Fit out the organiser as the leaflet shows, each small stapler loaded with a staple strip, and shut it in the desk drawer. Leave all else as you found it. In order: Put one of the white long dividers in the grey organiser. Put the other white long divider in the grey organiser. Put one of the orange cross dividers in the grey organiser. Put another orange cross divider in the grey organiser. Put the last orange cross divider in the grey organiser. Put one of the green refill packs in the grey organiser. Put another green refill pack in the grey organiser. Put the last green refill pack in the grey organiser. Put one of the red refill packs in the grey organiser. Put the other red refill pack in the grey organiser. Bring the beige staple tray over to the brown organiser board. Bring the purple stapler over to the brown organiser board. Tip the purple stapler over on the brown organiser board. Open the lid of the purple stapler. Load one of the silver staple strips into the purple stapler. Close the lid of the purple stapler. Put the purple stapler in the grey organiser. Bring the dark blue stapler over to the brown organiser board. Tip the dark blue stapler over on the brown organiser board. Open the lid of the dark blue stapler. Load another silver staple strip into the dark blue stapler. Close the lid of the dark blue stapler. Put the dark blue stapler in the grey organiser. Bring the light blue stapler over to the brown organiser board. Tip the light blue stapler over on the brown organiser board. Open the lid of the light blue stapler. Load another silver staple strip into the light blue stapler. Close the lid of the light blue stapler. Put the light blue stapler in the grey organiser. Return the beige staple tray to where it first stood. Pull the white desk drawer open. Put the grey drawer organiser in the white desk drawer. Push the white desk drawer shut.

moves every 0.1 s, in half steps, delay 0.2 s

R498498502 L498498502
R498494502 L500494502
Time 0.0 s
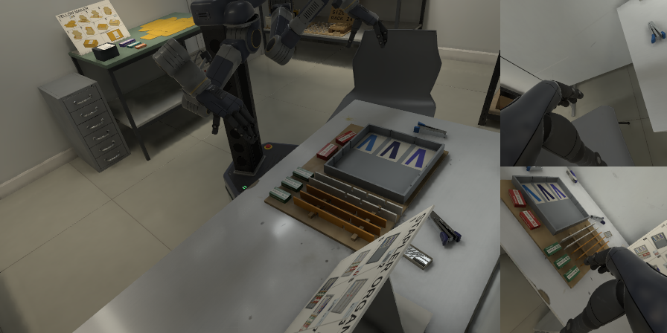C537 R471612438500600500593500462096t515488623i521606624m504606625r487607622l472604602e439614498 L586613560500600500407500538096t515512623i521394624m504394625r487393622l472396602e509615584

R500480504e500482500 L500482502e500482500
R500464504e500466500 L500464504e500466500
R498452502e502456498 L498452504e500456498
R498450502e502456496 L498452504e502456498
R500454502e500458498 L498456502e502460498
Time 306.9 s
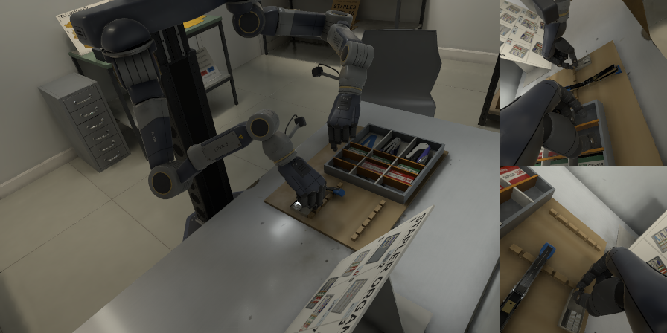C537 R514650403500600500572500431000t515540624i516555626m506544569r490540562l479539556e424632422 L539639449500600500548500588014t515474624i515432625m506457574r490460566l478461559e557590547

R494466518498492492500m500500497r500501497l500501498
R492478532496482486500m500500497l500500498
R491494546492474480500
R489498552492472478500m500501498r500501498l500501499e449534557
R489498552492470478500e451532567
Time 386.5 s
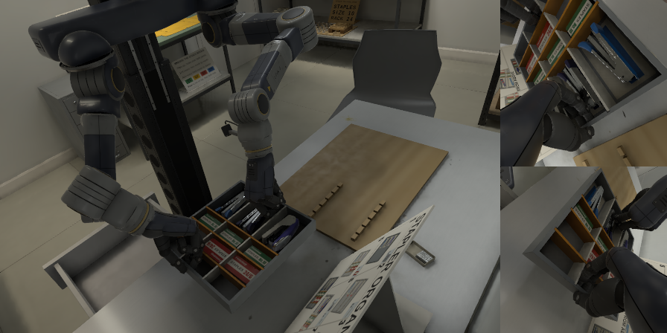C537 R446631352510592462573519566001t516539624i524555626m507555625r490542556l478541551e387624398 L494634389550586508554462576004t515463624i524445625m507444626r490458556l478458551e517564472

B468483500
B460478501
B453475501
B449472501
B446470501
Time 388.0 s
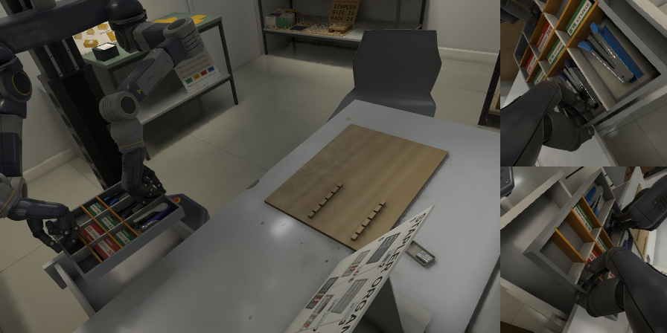C537 R367631373510592462572519566001t516539624i524555626m507555625r490542556l478541551e309624419 L415634412550586508553462576004t515463624i524445625m507444626r490458556l478458551e439564494

hold
hold
hold
hold
hold
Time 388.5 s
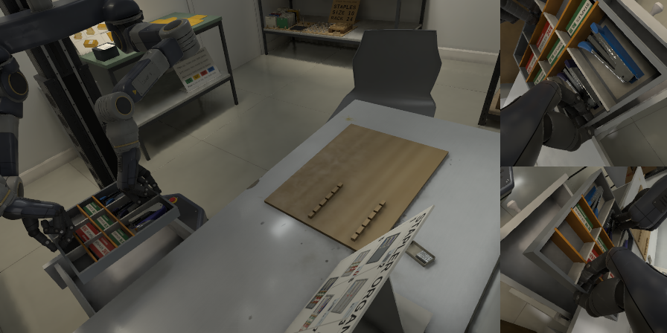C537 R367631374510592462572519566001t516539624i524555626m507555625r490542556l478541551e307624420 L414634412550586508553463576004t515463624i524445625m507443626r490458556l478458551e437564495

hold
hold
Rt500519493
L502496504
R498500504 L498500504500500500500
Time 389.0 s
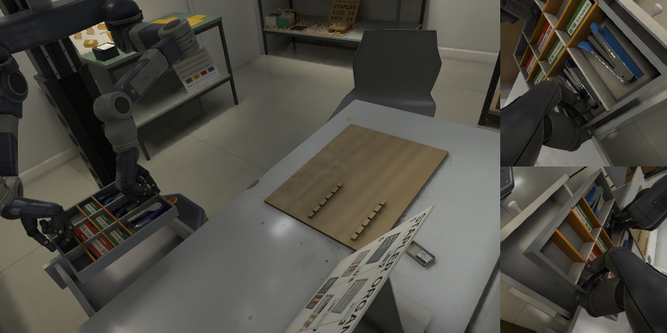C537 R366631374510592462572519566001t516539624i524555626m507555625r490542556l478541551e307624420 L414634412550586508553462576004t515463624i524445625m507443626r490458556l478458551e437564495

R498514506500500498500 L498512506500500498500
R498530510502500496500 L498524510502500496500
R498540510 L496532512504498496500
R498540510500498498500 L496534512502498496500
R498540508500498498500 L498540508502500496500
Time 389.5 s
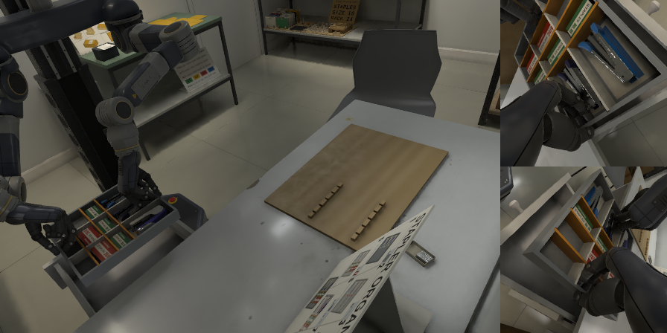C537 R365638375512592464573517566001t516539624i524555626m507555625r490542556l478541551e306627424 L413640413551586509552461576004t515463624i524445624m507444626r490458556l478458551e437567494

R498546506 L498546506e490524490
R500550504 L500550504e490520492
R500550504 L500550502
R500550504 L500550504
R498550504500500500500 L498552504
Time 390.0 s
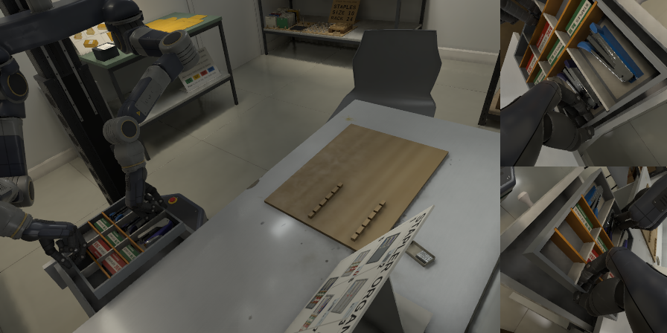C537 R365652375513592464572516567001t516539624i524555626m507555625r490542556l478541551e305632431 L413653414552585509552460575004t515463624i524445624m507444626r490458556l478458551e435573493

R498542504 L498544502
R500536504 L500536504
R500532504 L500532504
R498530504 L500532502e486516490
R500530504t501520491m498491496 L500534504
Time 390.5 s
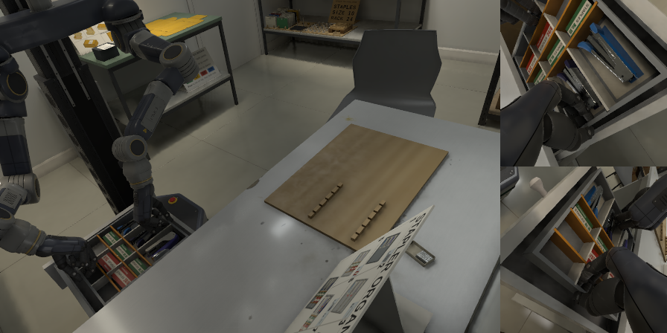C537 R365665376513593464573516567001t516539624i524555626m507555625r490542556l478541551e305635436 L413666414552585509552460575003t515463624i524445624m507444626r490458556l478458551e433581492

R500532504 L500532504
R500526504 L500528504
R500518504 L500522504
R500508504 L500510504
L500500504
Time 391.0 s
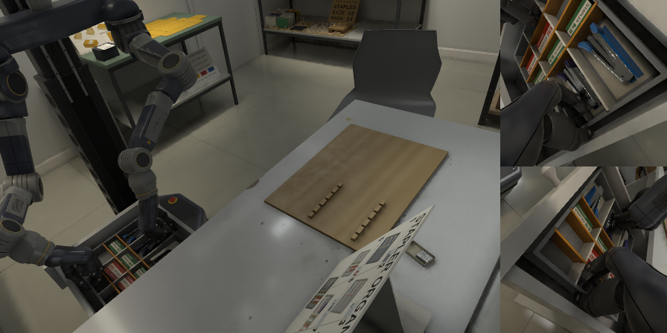C537 R365674376513593464573516567001t516539624i524555626m506555625r490542556l478541551e306636438 L413675414552585509552460575003t515463624i524445624m507444626r490458556l478458551e430586491

hold
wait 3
R502492504
hold
hold
hold
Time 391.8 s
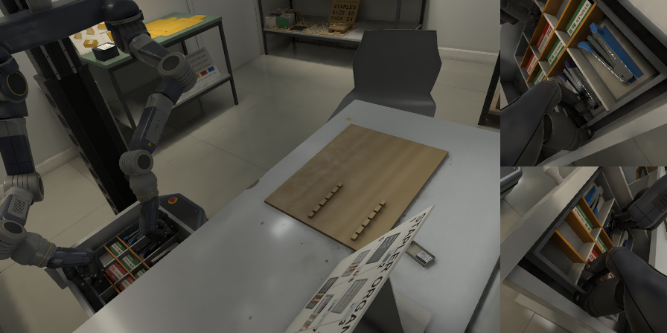C537 R365675376513592464573516567001t516538624i524554626m506555625r490542556l478541551e306636438 L413676414552585509552460575003t515463624i524445624m507444626r490458556l478458551e430586491

R500500506 L500502504
R498506506 L502508504
R498510504 L502510504
R500510504 L502512504
R500510504 L500512504
R500512502 L500510504
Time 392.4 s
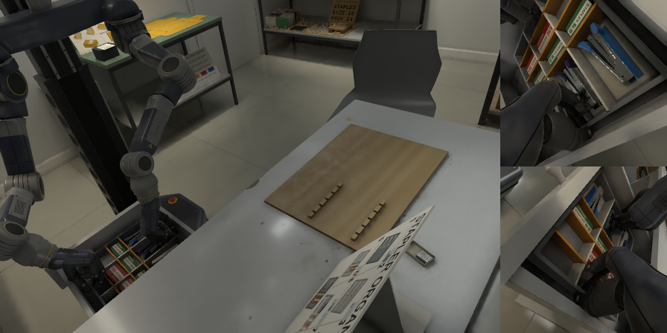C537 R365676376513592464573516567001t515538624i524554626m506554625r490542556l478541551e306636439 L413678414552585509552460575003t515463624i524445624m507444626r490458556l478458551e429588491

Ri498490496m500494497 L502506504
R498506500 L502504504
hold
hold
R500496502500500500500 L500496502500500500500
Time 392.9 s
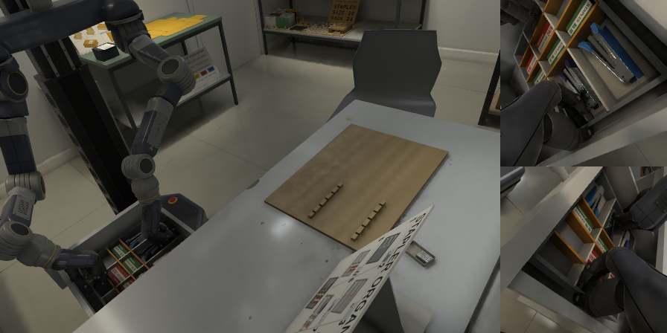C537 R366679376511592463573518566001t516537625i524553625m506553625r490542556l478541551e306637440 L413679414552585509552460576003t515463624i523445624m507444625r490458556l478458551e429589491

hold
hold
hold
R500494504500500500500 L500496502500500500500
hold
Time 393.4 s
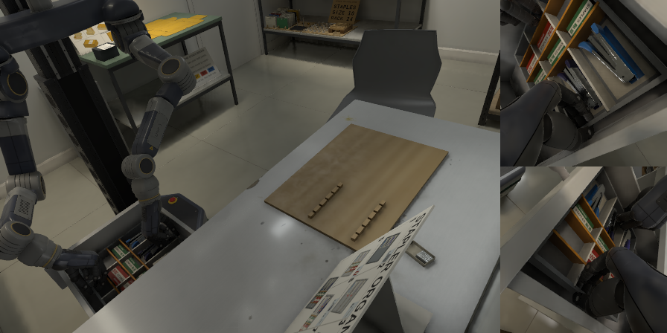C537 R366679376510592463573519566001t516537625i524553625m507553625r490542556l478541551e306637440 L413679414552585509552460575003t515463624i523445624m507444625r490458556l478458551e429589491

hold
L498496504
Rt500521491i497491496m499495497 Lt500483493i499508497
R500498502t500510497i499496499m500497499 L500498504t500492497i499504499m499506497
Rt500499500i501500500m501500500 Lt500501500i499500500m500499500
Rt500498500i501502500m500502500 Lt500502500i500498500m500498500
Rt500498500i500503500m500503500 L500498504t500503500i500498500m500497500
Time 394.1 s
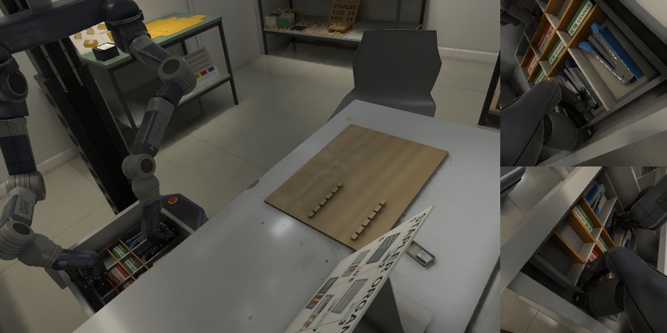C537 R366679376510592462573519566002t516536625i524554626m507554625r490542556l478541551e306637440 L413679414551585509552461576004t515463624i524445625m506444625r490458556l478458551e429589491

Rt500497499i500505500m500504500 Li500498500
L500498504
Rt499497499m500506501
Ri500503500m500508502 Lt500503500
R496492500502498498500m500509503 L500492504t500504500i501498500
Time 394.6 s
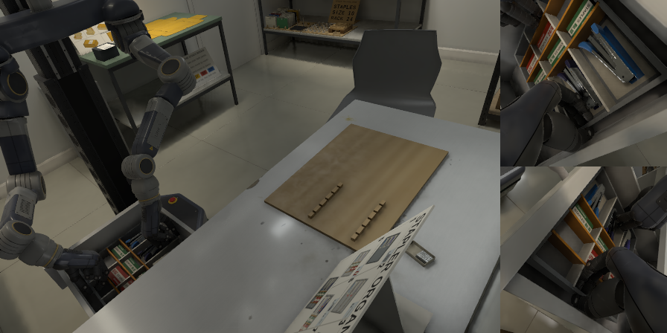C537 R366679376510592462573519565006t517533625i524557625m506553623r490542556l478541551e306637440 L413679414552585509552460575006t515463624i523443624m506441625r490458556l478458551e429589491

R494482498504496494500m501511504 L502486506500500498500
R492472498t498497499m501511504 L502476506t500505501
R492468496i500499500m501509503 L502468506i500501500
R496456500m500499500 L500454504t499507501
R500430502t498496501m499498499r500499502l500499502 L500432500i499502500
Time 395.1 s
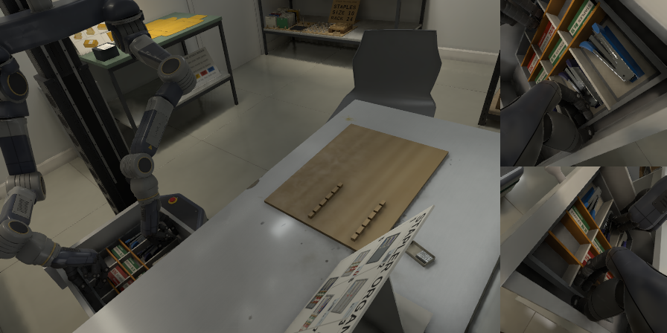C537 R366675376512592463573517567013t516534623i524560625m507563626r490542556l478541551e306636439 L413676414553585509552460575007t516463624i524441624m506441625r490458556l478458551e430587491

R500418510t499501501i500495500m499493499r500498510l501498508 L500414502t499507501e518450502
R498420522500500498500m500494499 L502412506m500499500r500500501e518446504
R489438548498504494500t501504500i499495500m500495500 L508420514t500500501i500499500r500501502l500501502
R475464578496508488500t501504500i499495500m500495500 L516430522t500497500i500498501r500501504l501502503
R467480598496508484500t500504500m500495500 L524434528t500496500r501503504l501503504
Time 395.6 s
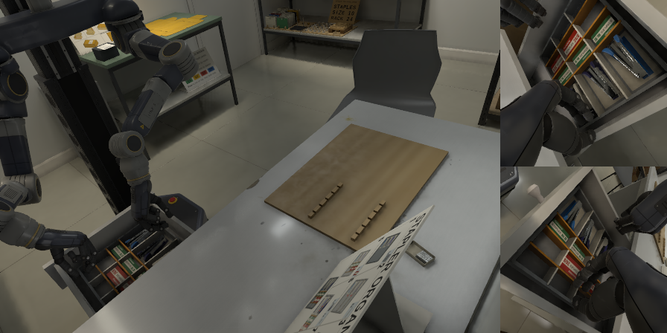C537 R365656379514592463573516566007t514534624i524554625m506557625r490540565l479539559e305636438 L413656414553585509552460575013t515470625i523443624m506440625r490458557l478458551e435574493

R465484606496508484500t500504500m500495500 L526436532m500501500r500501506l501501505e530464530
R467488606496510486500t500504500i500499500 L520454524i500499500e520470524
R467488606496510486500t500504500m500499500 L508482512r500499503l500500503
R465490604496510486500t500504500 L500498504r500500502
R465492600494510486500t500503499i500498499m500498499r500500499 Lr500500502l500500501
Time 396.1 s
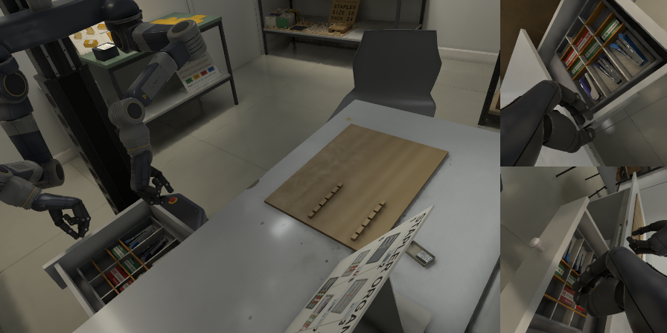C537 R356651406523587457580508559000t515539624i524551626m506551626r490540566l479539559e310644474 L419641420553585509552460576010t515466625i523441625m506440625r490460564l479461558e442567500

R473508586496508486500t500504499r500500497l500500498
R481532564496506488500 L500498502
R488558538496506488500i499498499r500500497l500500497e551448583
R494578518496508488500r500501498e541460551
R498588506496508490500r500501498l500501498e526474530
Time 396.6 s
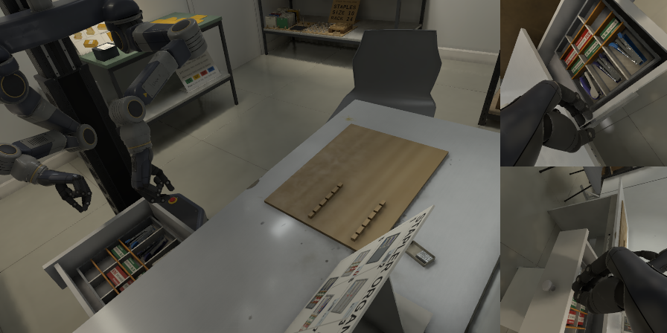C537 R349654428531581450585499552000t515541624i524550625m507550625r490540563l479539557e326632509 L419641420552585509552460575011t515466625i523441625m506441625r490460566l478461559e442567500

R498590504496506490500e516486514
R498566504498506492500
R498528504
R500504502500500500500
R500498502
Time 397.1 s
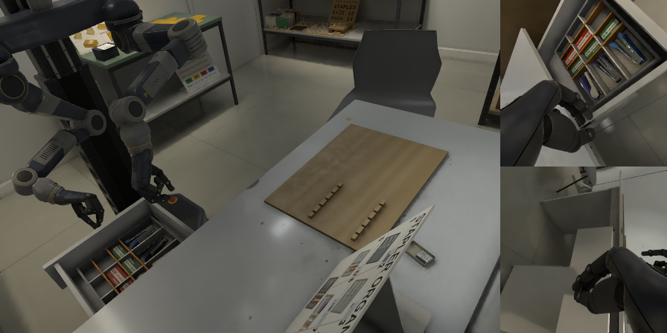C537 R349674429535576446588493547000t515541624i523550625m507550625r490541561l478540555e330628513 L419641420552585509552460575011t515466625i523441625m506441625r490460566l478461559e442567500

hold
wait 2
R498500500
hold
hold
R500500500
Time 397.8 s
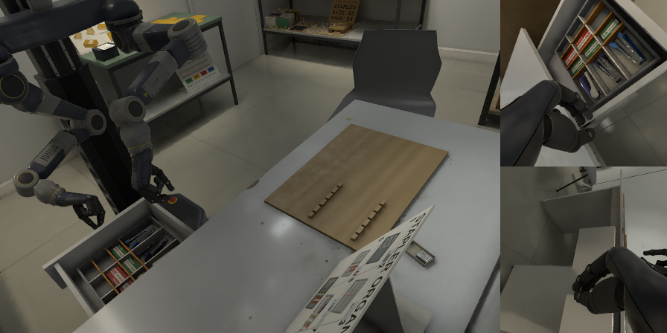C537 R349675429535576446588493547000t515541624i523550625m507550625r490541561l478540555e330628513 L419641420552585509552460575011t515466625i523441625m506441625r490460566l478461559e442567500

R508498494
R518496490
R520498488498502502500
R520498488
R518498486
R518498482
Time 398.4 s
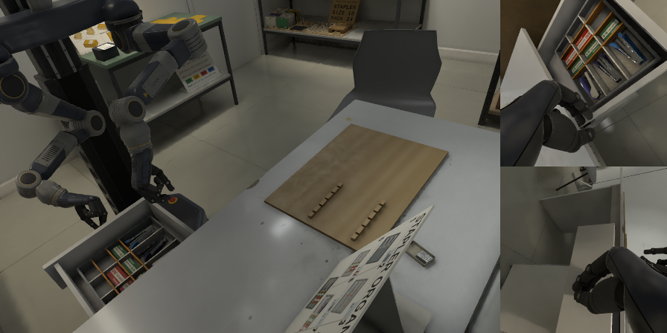C537 R353674427534576445588494546000t515541625i523550625m507550625r490541561l478540555e329628512 L419641420552585509552460575011t515466625i523441625m506441625r490460566l478461559e442567500

R526500474496500498500e498510484
R536500466492500496500
R543500457490500494500
R549500453490500494500
R549500451490500494500
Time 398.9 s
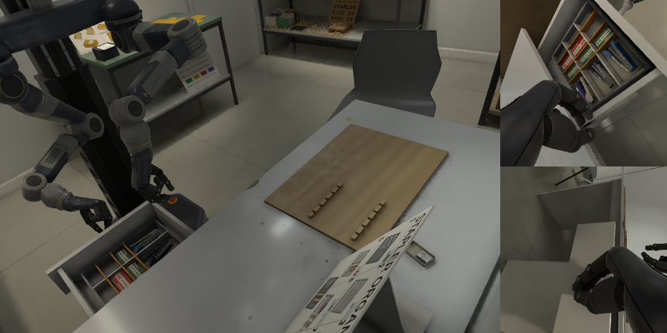C537 R360674420535574443588494546000t515541625i523550625m506549625r490541561l478540555e327632508 L419641420552585509552460575011t515466625i523441625m506441625r490460566l478461559e442567500

R549500451490500494500e484524462
R549500453490500494500e485522458
R549500453492500494500
R549500453492500494500
R549500453490500492500
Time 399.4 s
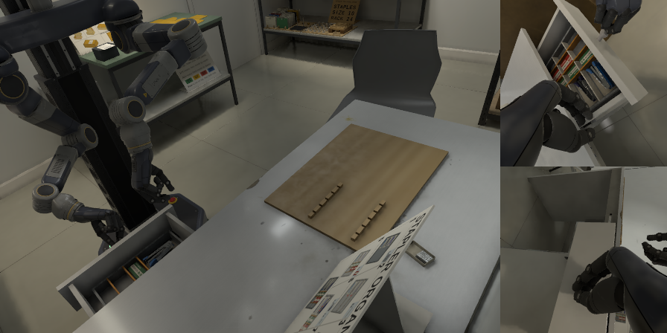C537 R375675406539567436588494547000t515541625i523550625m506549624r490541561l478540555e321638497 L419641420552585509552460575011t515466625i523441625m506441625r490460566l478461559e442567500

R549500453490500492500
R549500453490500494500
R549500453490500494500
R547500455490500494500t501503498
R540500466492498496500
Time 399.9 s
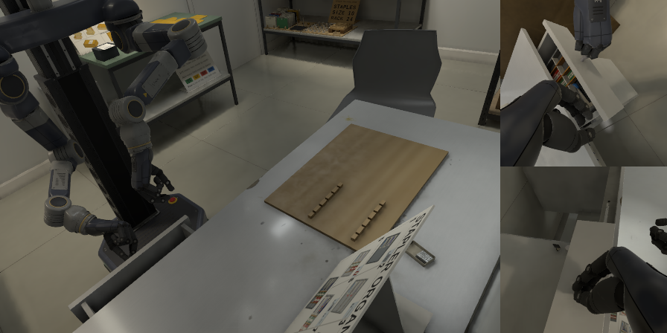C537 R389675393542559431588493547000t515541625i523550625m506549624r490541561l478540555e311643479 L419641420552585509552460575011t515466625i523441625m506441625r490460566l478461559e442567500

R530500476496498496500
R524500480496500496500
R524500480494500496500
R522500482e485494452
R518500484498500498500
